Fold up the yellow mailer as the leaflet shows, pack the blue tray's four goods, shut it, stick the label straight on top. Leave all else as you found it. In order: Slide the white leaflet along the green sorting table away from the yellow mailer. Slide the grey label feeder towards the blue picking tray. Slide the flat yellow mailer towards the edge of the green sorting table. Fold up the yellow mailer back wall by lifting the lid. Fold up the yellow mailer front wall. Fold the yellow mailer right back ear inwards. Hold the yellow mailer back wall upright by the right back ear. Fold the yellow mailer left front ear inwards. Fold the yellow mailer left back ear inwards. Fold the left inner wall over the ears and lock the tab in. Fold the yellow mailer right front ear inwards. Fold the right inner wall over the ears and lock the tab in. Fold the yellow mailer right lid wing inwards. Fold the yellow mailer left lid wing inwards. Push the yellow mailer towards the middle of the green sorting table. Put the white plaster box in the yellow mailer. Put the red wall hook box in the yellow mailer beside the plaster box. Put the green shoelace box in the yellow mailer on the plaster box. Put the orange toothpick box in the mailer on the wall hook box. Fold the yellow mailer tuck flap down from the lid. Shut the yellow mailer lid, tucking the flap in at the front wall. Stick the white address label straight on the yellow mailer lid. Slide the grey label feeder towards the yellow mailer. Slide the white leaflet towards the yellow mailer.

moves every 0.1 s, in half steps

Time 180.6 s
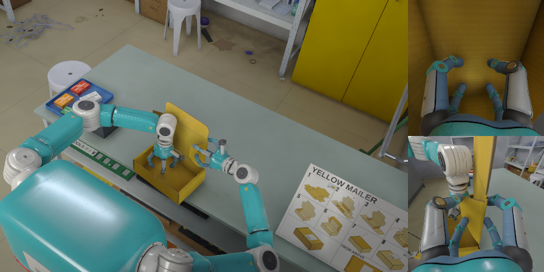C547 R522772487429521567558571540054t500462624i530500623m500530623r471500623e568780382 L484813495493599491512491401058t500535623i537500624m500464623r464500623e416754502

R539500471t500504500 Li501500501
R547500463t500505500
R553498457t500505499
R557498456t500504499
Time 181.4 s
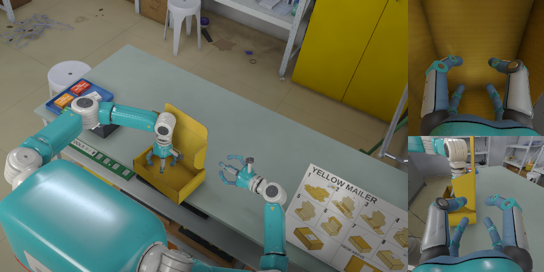C547 R545772469429521567558571540046t500470623i530500623m500530623r471500623e573779364 L483807495495600494510495401069t500539623i540500624m500456625r462500623e414752503

R515498472496498496500t500494500i506500500m500506500r494500500 L478414488507502490500i502500499m500501499
R490500479490498490500t500495500r494500500 L468410490506500489500i500500499
R469502477486496483500 L456424501499498484500m500503499
R458502471482494476500 L450448515492496480500
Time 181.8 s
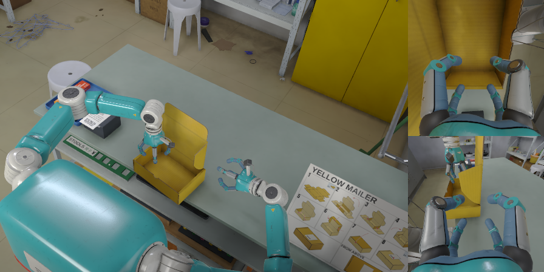C547 R542773464430532563564569535057t500465623i535500623m500535623r465500623e575775360 L476791494505600496511495401069t500541623i541500623m500458623r459500623e404744507

R451504467478494471500 L446468527485494476500m500501500
R450504465476494470500e521436493 L447478535481494474500
R450504462476494470500 L447484537481494471500
R451502464476494470500 L444484537479494470500
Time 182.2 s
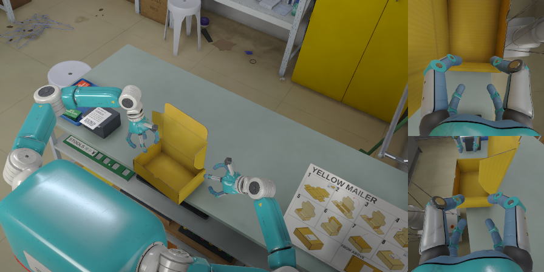C547 R532775456438558553577558527058t500465623i536500623m500535623r464500623e579763359 L466787502526595483513479403068t500541623i541500623m500459623r459500623e383747509

R450502465478492471500 L444484537479494470500
R450504468478494471500 L447486537481494471500
R449506477476496470500 L449486536479494473500
R449506491476496470500 L447486535481494474500
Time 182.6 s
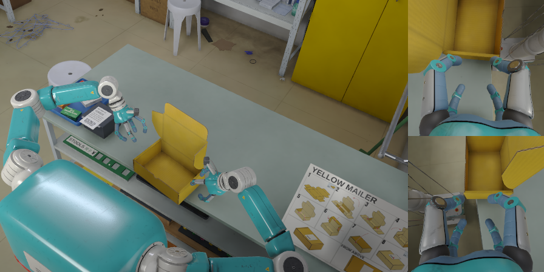C547 R521777450451578539587544521058t500465623i536500623m500535623r464500623e581753365 L455783509546584471511462408068t500541623i541500623m500459623r459500623e364751506

R450508509476498470500 L456488529485494479500
R450510523476500470500 L470490521490496484500
R451512533476502470500 L486494511494498491500
R450512537478502471500 L494498503
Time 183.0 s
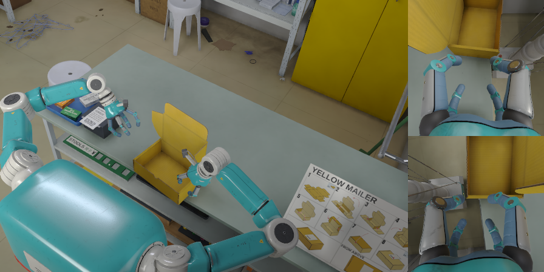C547 R511780456470592524595527515058t500465623i536500623m500535623r464500623e576748387 L450782513555577467509455411068t500541623i541500623m500459623r459500623e355753503

R450510537478500471500
R450510537476500470500
R450512537476502470500
R453514537479502473500
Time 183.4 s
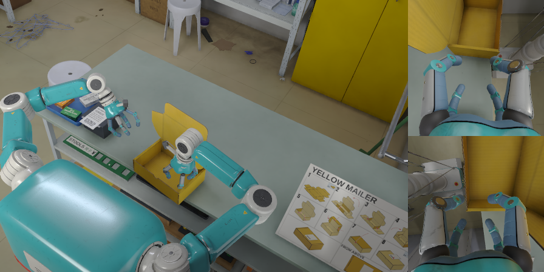C547 R501784464491599507599508510058t500465623i536500623m500535623r464500623e562742410 L450782513555577467509455411068t500541623i541500623m500459623r459500623e355753503

R472524546485502479500
R495536555489502486500
R515554561493500496500
R527568560496500501500
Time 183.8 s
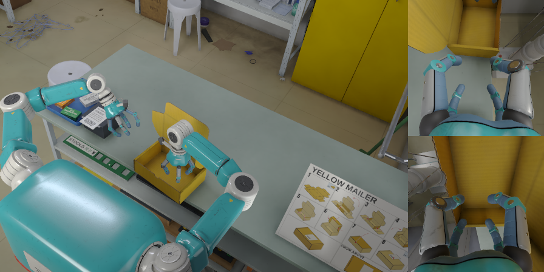C547 R501793476499600498600501509058t500465623i536500623m500535623r464500623e550743422 L450782513555577467509455411068t500541623i541500623m500459623r459500623e355753503

R526574544494500506500
R518570527491500508500
R508562511490500510500
R503552503490500510500
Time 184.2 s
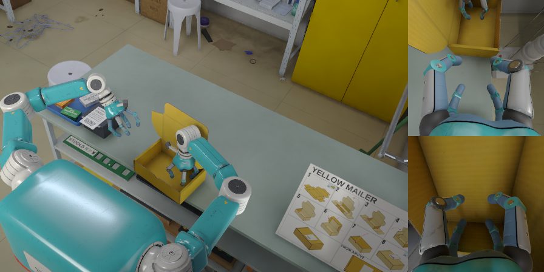C547 R505808481493599491599508509058t500465623i536500623m500535623r464500623e546752423 L450782513555577467509455411068t500541623i541500623m500459623r459500623e355753503

R500540500493500507500
R501528499
R500520497
hold
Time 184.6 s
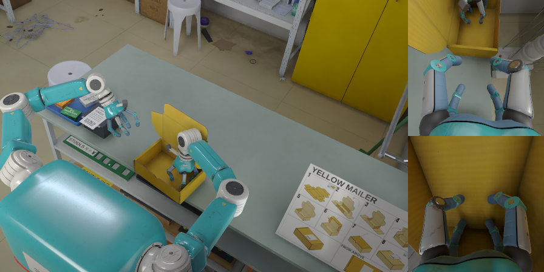C547 R505812482491599490599509509057t500465623i535500622m500535622r464500623e545755424 L449782513555577467509455411068t500541623i541500623m500459623r459500623e355753503

hold
Ri501500502m500501502
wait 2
Ri502500502
Rm500502502 L504500504
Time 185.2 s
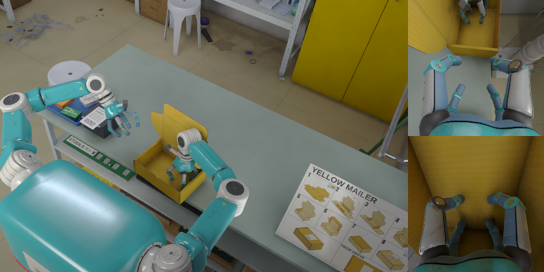C547 R505811482492599491599509509057t500465623i535500622m500535622r464500623e545755424 L449782513555577467509455411068t500541623i541500623m500459623r459500623e355753503

Ri502500502
hold
Ri503500502m500502502
hold
Rm500503502 L501496504497500497500
L505494514494498491500
